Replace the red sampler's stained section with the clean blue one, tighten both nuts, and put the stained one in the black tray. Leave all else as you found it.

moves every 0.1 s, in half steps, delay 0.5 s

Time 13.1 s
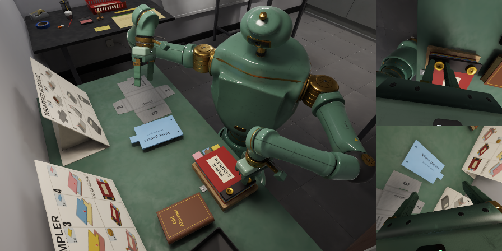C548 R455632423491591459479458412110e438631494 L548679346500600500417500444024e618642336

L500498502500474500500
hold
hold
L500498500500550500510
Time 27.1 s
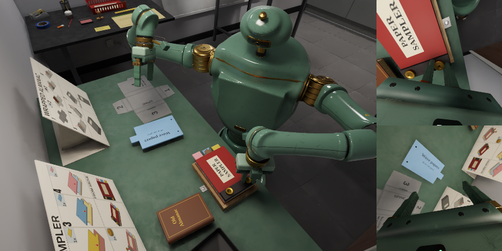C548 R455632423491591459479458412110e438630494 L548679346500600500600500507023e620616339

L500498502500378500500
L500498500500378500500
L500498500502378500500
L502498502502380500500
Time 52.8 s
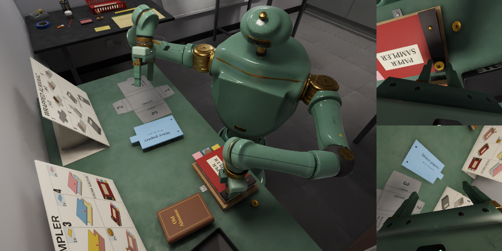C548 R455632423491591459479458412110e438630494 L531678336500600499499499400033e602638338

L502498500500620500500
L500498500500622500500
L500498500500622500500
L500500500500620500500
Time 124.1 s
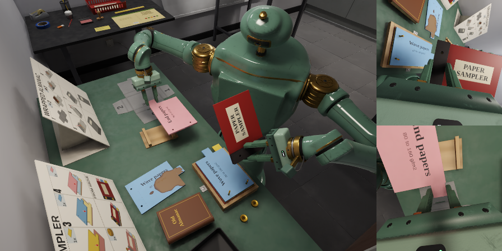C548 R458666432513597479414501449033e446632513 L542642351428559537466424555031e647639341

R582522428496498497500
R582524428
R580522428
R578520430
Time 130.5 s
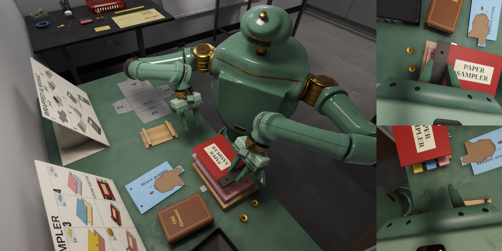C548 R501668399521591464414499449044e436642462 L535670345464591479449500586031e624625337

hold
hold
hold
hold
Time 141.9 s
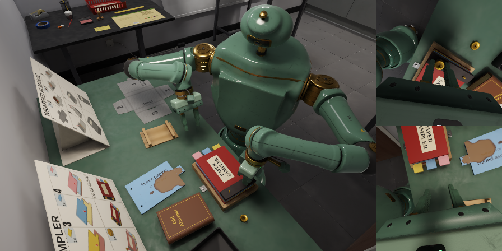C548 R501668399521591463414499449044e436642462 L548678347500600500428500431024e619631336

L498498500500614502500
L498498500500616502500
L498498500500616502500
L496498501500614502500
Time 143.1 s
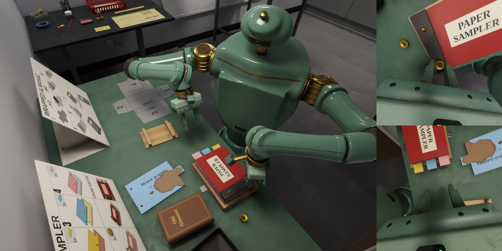C548 R501668399521591464414499449044e436642462 L549678346500600500518500598024e620618338

L499496504500614500500
L499496504500614500500
L499496504500614500500
L499496504500606500500
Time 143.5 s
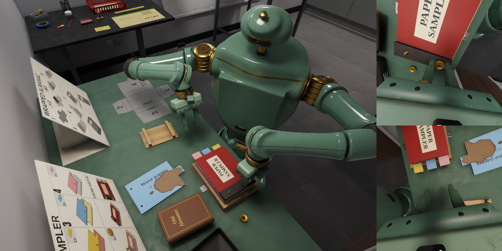C548 R501668399521591464414499449044e436642462 L548679346500600500585500552024e620615339

L499496504500568500500
L499496504500526500500
hold
hold
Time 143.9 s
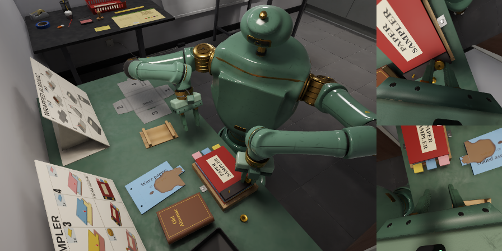C548 R501668399521591464414499449044e436641462 L548679346500600500596500471024e619612340

L502496502502450500510
L502496502502400500507
L500498502500378500500
L500500502500378500500
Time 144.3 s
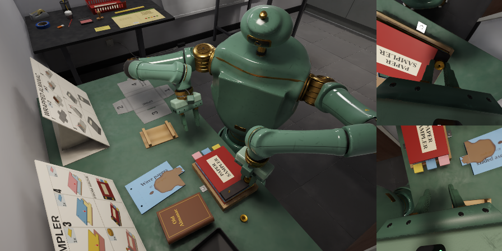C548 R501668399521591464414499449044e436641462 L548679346500600500569499428024e619611340

L500500502500378500500
L502500500500378500500
L502498500500378500500
L502500502500378500500
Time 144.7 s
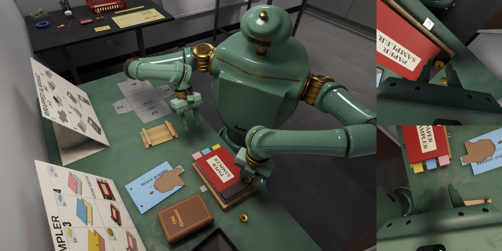C548 R501668399521591463414499449044e436641462 L548678346500600500589500455031e619612340

L500498500500378500500
L500500500500378500500
L500498500500378500500
L502500502500380500500
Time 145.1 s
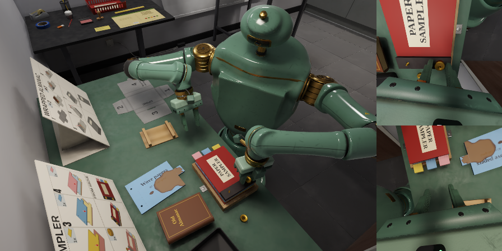C548 R501668399521591463414499449044e436642462 L548678346500600500591500542031e619615339

L502500502500378500500
L500500502500378500500
L500498502500378498500
L500498502500380498500
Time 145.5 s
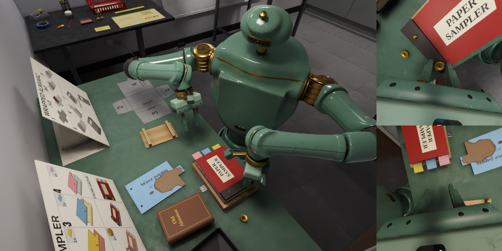C548 R501668399521591463414499449044e436642462 L548678346500600500523500597031e620618338

L500498502498380500500
L502500500498378500500
L502500500500378500500
L502500500500380500500
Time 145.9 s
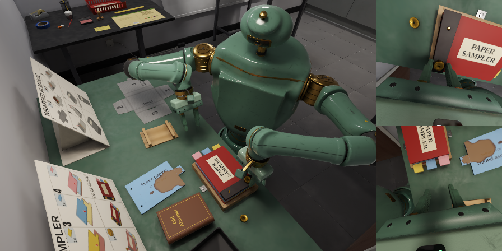C548 R501668399521591463414499449044e436642462 L548678346499600500439499579031e620622337

L500500502500378498500
L500500502500378498500
L500500502500378500500
L502498500500396500482
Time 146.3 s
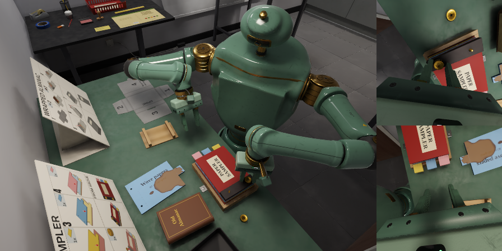C548 R501668399521591463414499449044e436641462 L548678346500600499400500502031e620626337

L502498500500478500500
L500500502500566500500
L500500502500614500500
L500500500500624500500
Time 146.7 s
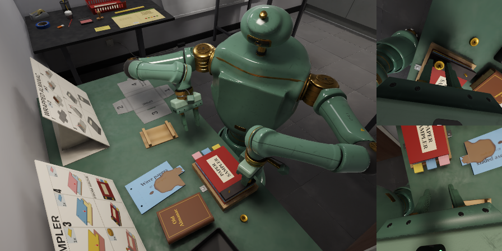C548 R501668399521591463414499449044e436642462 L548678347500600500428500431031e619631336

L500500500500624500500
L500498500500622500500
L500498500500620500500
L498498500500622500500
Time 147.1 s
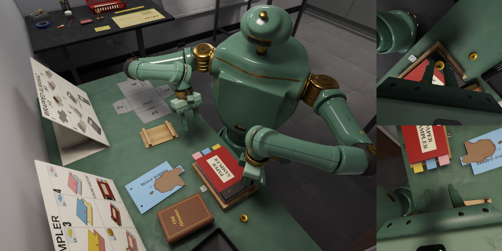C548 R501668399521591463414499449044e436641462 L548678346500600500453500412023e619633336

L498498500500622502500
L500498500500620502500
L498498500500622502500
L498498502500622502500
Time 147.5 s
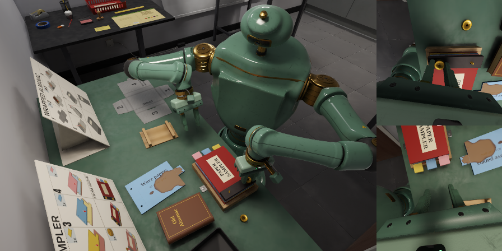C548 R501668399521591463414499449044e436642462 L548678347500600500402500483023e620627337

L498498502500622500500
L498498502502622500500
L498498502502624500500
L498498502502622502500
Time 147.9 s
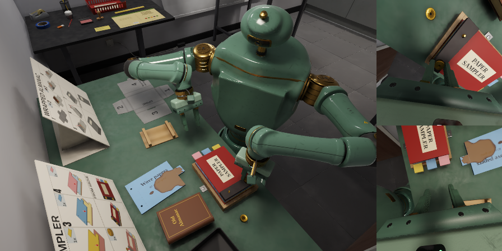C548 R501668399521591463414499449044e437642462 L548678346500600500425500566023e620622337

L497498504502620502500
L497498504500622500500
L497498504500622500500
L497498504500622500500
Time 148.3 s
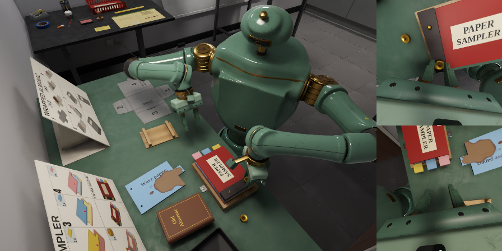C548 R501668399521591464414499449044e436642462 L548678346500600500504500600023e620618338

L499498504502622500500
L499498504502624500500
L499498504500622500500
L499498504500614500500
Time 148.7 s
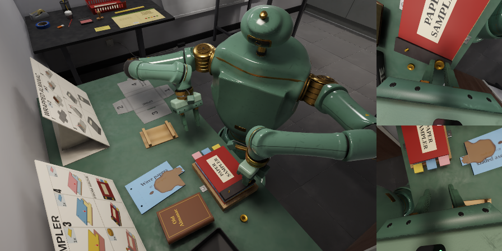C548 R501668399521591464414499449044e436642462 L548678346500600500581500559023e620615339

L499498504500572500500
L501498504500528500500
hold
hold
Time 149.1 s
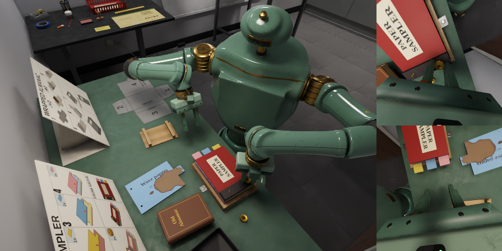C548 R501668399521591464414499449044e436642462 L548678346500600500599500485023e619612340

L500498502500448500510
L500498502500398500508
L500498502500378500500
L502500502500378500500
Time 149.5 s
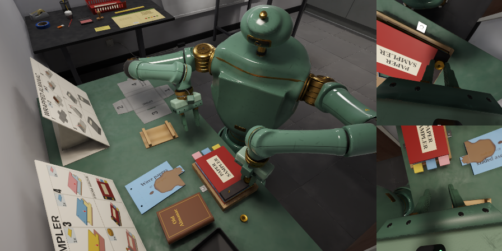C548 R501668399521591464414499449044e436642462 L548678346500600500569500427023e619611340

L502500502502378500500
L502500500500378500500
L500498500500378500500
L500500502500378500500
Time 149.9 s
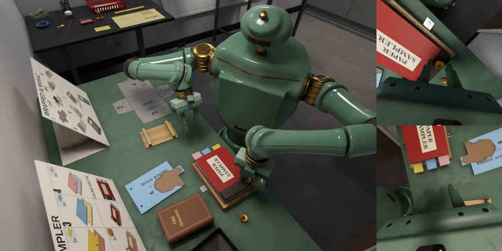C548 R501668399521591463414499449044e436641462 L548678346500600500589500455032e619612340

L500500500500378500500
L502500500500378500500
L502498500498378500500
L502500502500378500500
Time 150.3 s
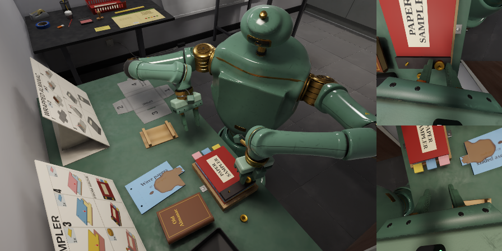C548 R501668399521591463414499449044e436642462 L548678346500600500591500542031e619615339

L500500502500378500500
L500500502500380500500
L500498502500380500500
L500498502500378500500
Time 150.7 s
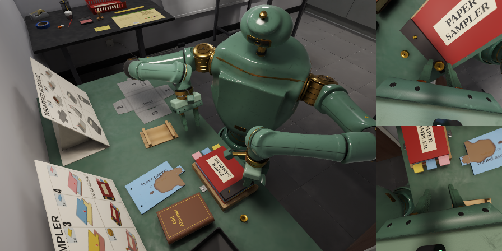C548 R501668399521591463414499449044e436642462 L548678346500600500524500597031e620618338

L502500500500378498500
L502500500500378498500
L500500500500378498500
L500500502500380500500
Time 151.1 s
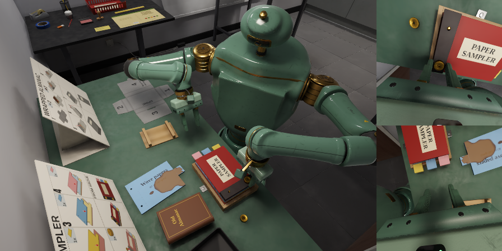C548 R501668399521591463414499449044e436642462 L548678346500600500448500585031e620622337

L502500502498380500500
L502500502498378498500
L500500502500378498500
L500500502500396500482
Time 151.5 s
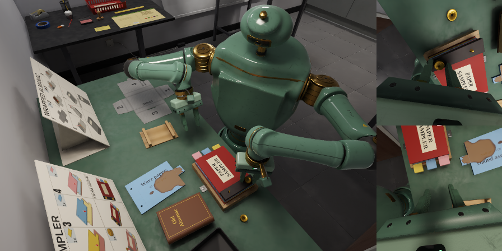C548 R501668399521591463414499449044e436642462 L548678346500600500400500501031e620626337

L500498500500478500500
L500498500500568500500
L500498502500614500500
L502498500500622500500
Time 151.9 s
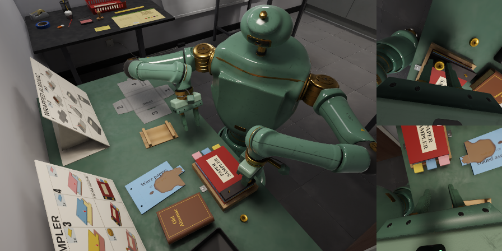C548 R501668399521591463414499449044e436642462 L548678346500600500436500423031e619631336

L500498500500622500500
L500498500500622500500
L500498500500622500500
L500498500500620500500
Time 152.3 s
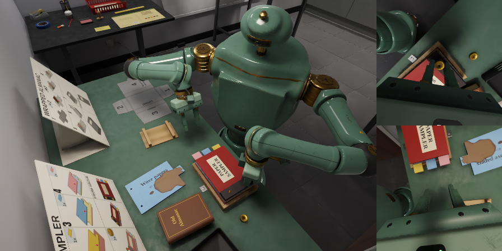C548 R501668399521591463414499449044e436642462 L548678346500600500452500412023e619633336

L500498500502620500500
L498498500500622502500
L498498500500622502500
L498498502500622502500
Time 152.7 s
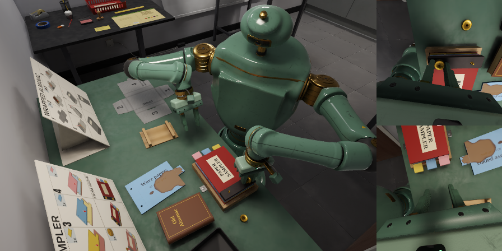C548 R501668399521591463414499449044e436642462 L548678347500600500404500472023e620627337

L498498502500622502500
L498498502500622502500
L498498502502622500500
L498498502500622500500
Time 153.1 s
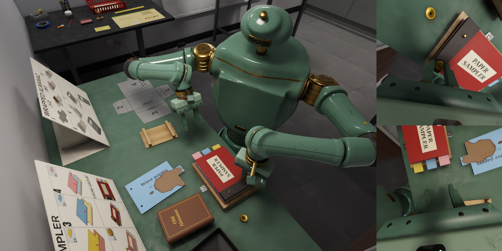C548 R501668399521591463414499449044e436642462 L548679346500600500425500566023e620622337

L498498502500622500500
L497498504500622502500
L497498504502622502500
L497498504502622500500
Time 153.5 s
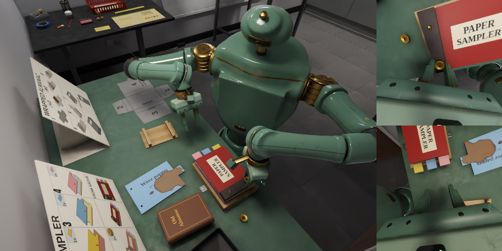C548 R501668399521591464414499449044e436642462 L548679346500600500504500600023e620619338

L499498504500620500500
L499498504500622500500
L499498504500622500500
L499498504500614500500
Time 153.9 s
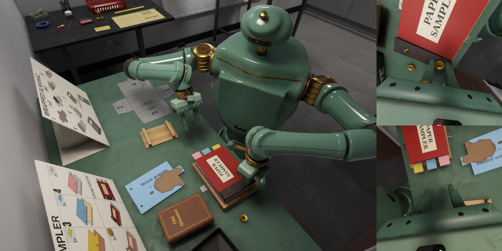C548 R501668399521591464414499449044e436642462 L548679346500600500581500559023e620615339

L499498504500572500500
L501498504500526500500
hold
hold
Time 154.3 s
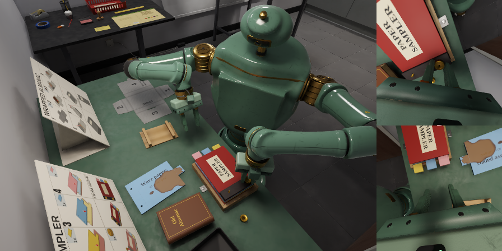C548 R501668399521591464414499449044e436642462 L548679346500600500597500474023e619613340

L502498502500450500510
L502498502500400500508
L500498502500378500500
L500498502500378500500
